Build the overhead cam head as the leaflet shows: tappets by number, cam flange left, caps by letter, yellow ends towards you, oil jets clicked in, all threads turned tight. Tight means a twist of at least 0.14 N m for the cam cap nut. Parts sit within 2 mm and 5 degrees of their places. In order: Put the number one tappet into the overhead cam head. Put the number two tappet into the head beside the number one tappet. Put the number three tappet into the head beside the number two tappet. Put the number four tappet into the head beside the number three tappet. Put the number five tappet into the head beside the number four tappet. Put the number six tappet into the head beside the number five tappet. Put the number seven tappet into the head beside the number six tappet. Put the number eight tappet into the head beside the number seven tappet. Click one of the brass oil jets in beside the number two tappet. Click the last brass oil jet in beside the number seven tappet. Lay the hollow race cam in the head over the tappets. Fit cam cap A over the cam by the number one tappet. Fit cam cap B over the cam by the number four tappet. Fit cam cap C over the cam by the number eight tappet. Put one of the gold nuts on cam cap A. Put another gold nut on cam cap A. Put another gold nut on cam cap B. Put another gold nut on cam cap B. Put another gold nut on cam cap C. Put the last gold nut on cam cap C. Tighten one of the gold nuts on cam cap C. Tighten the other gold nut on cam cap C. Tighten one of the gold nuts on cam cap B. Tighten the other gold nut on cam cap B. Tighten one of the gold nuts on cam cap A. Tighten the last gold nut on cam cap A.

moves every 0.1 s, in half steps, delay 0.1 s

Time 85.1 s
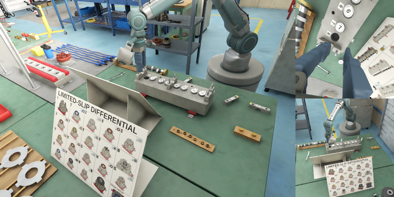C540 R480619449497600499473498404042e571527477

R409504506501452509500
R413518505500452510500
R419534506501456509500
R431556507501464509500
R446576504502472506500
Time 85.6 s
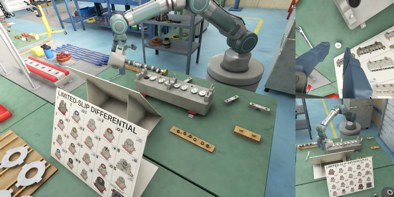C540 R456624451491600497516499401042e554544476

R468586503502482506500
R482588503501490504500
R494568502500496503500
R500546500
R503520500500500503500
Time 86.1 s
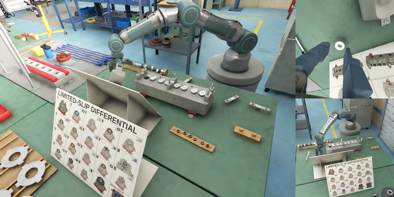C540 R448646451489599497529500404042e545557475

hold
hold
R503498500
hold
hold
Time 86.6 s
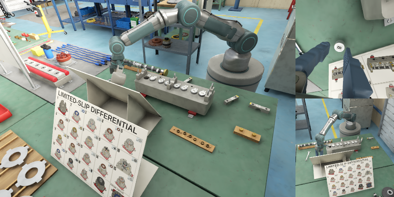C540 R448648452488599497529500404042e545558475

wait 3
R504510502
R504524502
R502528503
R502522503
R502512503
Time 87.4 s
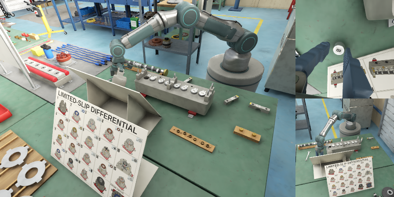C540 R448652452488599497529500404042e544559475

hold
R503496500
hold
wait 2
R503496500500500500482
hold
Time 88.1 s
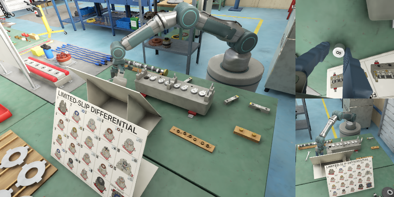C540 R448654452488599497529500404042e544560475

hold
hold
R503486500
R503464500500500500492
R506436501500502500500
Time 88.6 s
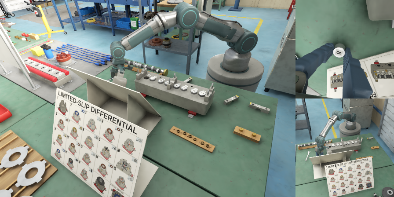C540 R448653452489599497529500404031e545559475

R514410502500506500500
R526398501500514500500
R540398501499524498500
R556408502500534497500
R567416504500542497500
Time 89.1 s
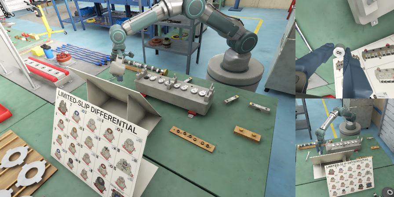C540 R453631452488599497518500402031e552547476

R572420505502544499500
R575422506502546499500
R579428508500548500500
R585438509500552500500
R582474508500550500500
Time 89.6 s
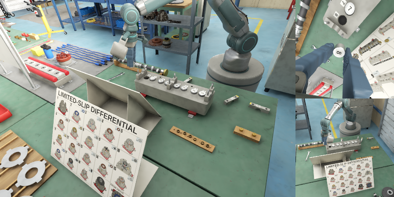C540 R472611454488599503476500403031e569528478

R571528506502542499500
R548574505502528499500
R524592503500514500500
R511584502
R506562501500502500500
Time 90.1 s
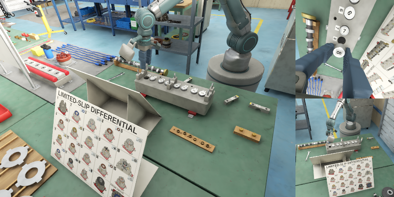C540 R487623455490599507445500416031e577523478

R504536499
R503512500
R503498500
R503496500
hold
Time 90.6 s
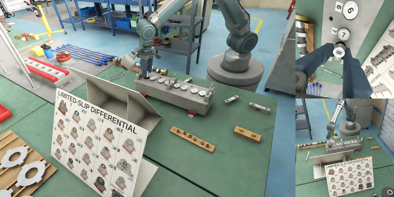C540 R487630455490599507445500417031e575524477

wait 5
R503504500
R503510500
R503512500
R504510502
R504510502
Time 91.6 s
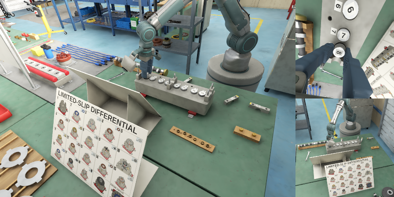C540 R487633455490599507445500417031e574525477

R503510500
R503506500
hold
hold
hold
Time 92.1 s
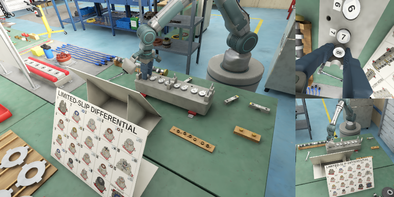C540 R488635455490599507445500417031e573525477

hold
R503496500500500500510
R503496500500500500507
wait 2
R503488500
R502474499
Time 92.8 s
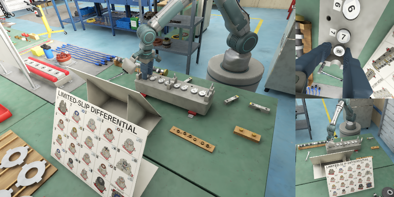C540 R488635455490599507445500417038e573525477

R505450497
R511428492
R530424476498500501500
R555440456496500501500
R573464441494498502497
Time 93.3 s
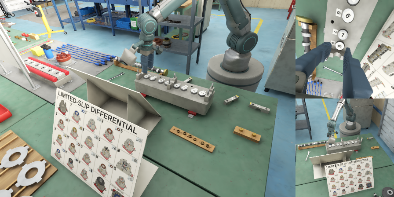C540 R492620451489599506445499417038e583519477

R581484435493498500500
R585494433493500500495
R585498433493500500500
R586498431493500500500
R585498433493500500500
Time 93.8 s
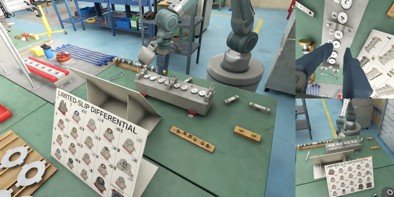C540 R511617435488599500445494416033e595513476

R585496433494500499495
R583496431493500500500
R585498430492498499500
R586498431492498499500
R585496433493500500495
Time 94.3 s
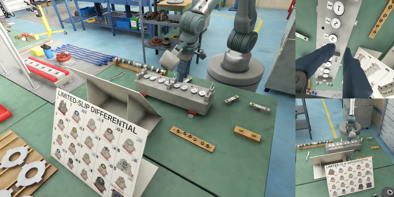C540 R534617416487599495446489417028e606510474

R585496433493500500500
R583498431492500499500
R583498431492500499500
R583498431493500500496
R583496431493498500500
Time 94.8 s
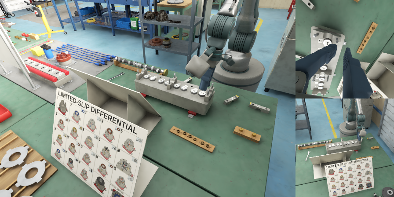C540 R556617397486598489446483418023e615508472

R585496433493498500500
R583498431492500499500
R583500431492500499500
R583502431493498500500
R583512434493498500500
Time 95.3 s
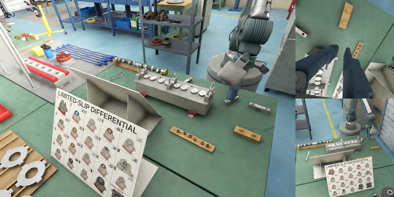C540 R579617378485597483446478419019e620509466

R578526437492500499500
R567546442
R557568452494498499500
R542586465
R526594481
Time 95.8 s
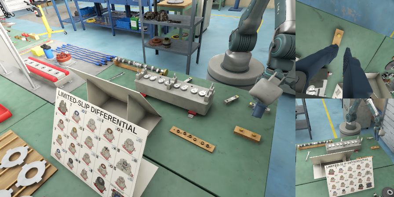C540 R598627362484596478447473419019e624513454

R513586494
R503564500497500500500
R500536503
R500514503
hold
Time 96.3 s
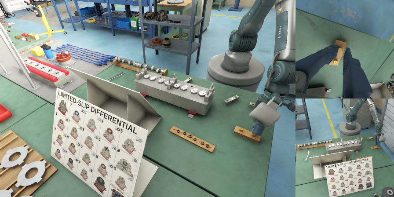C540 R602647359484596477447472420019e623520442

hold
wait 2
R498498504
R496498505
hold
hold
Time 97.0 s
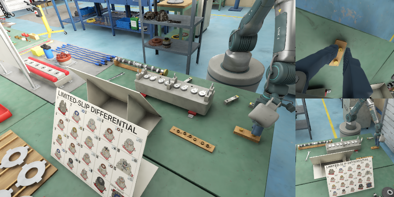C540 R601648359485596477447472420019e623520442

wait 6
R497510502
R497522502
R498524504
R501518504
R501508504
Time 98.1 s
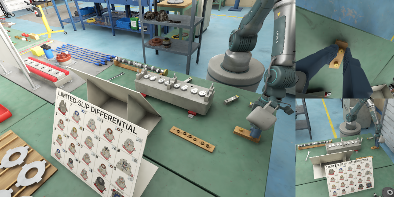C540 R601652359485596477447472420019e623522439

hold
hold
R500498503
R500498503500500500489
hold
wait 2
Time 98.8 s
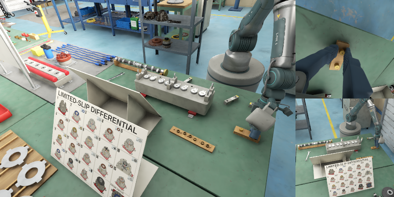C540 R601653359484596477447472420019e622522439

hold
hold
R500494503
R500480503
R500460503
R500436503
